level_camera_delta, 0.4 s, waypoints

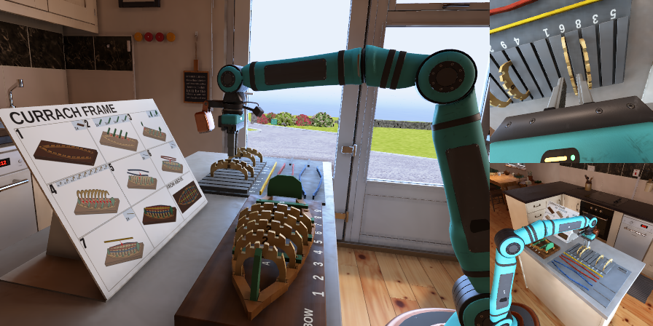R -32 210 1031, 0 100 0, -21 0 -98, 21. Camera 309, 1 23 97, 100 -3 0

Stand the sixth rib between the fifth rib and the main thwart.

R499532500
